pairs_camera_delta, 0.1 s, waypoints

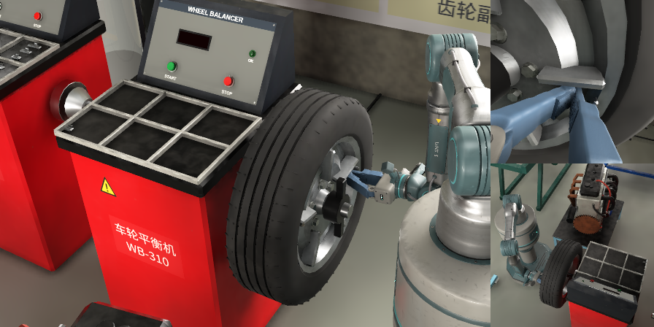R 278 34 1963, -83 -16 54, 53 -55 65, 0. Camera 1833, -7 -79 -61

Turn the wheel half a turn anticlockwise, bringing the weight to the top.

position x=-5 y=-29 z=-28 rotation rx=-1.8 ry=+1.6 rz=-1.9
